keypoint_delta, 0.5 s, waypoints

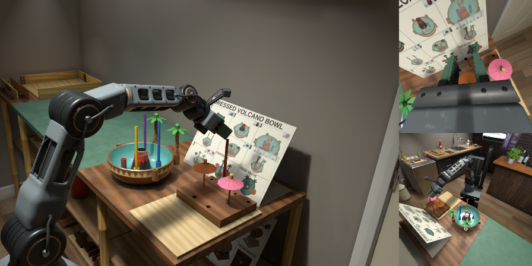R 102 412 1058, 71 63 31, 40 0 -92, 32. Base. Camera 668, 2 37 93, 100 -6 0

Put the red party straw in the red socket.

R503508502501500501501500501 B500500500
